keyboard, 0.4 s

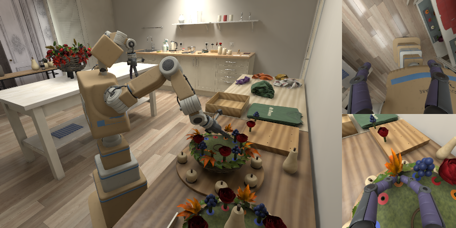R 262 517 852, 69 64 32, 42 0 -91, 2, tips 0 -10 145, 0 9 146. L -272 332 1341, 0 100 0, 49 0 -87, 126, tips 0 75 146, 0 -74 147. Base. Camera 648, -2 42 91, 100 4 0

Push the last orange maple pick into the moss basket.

R> z14 thumb 0 -10 1 index 0 12 2
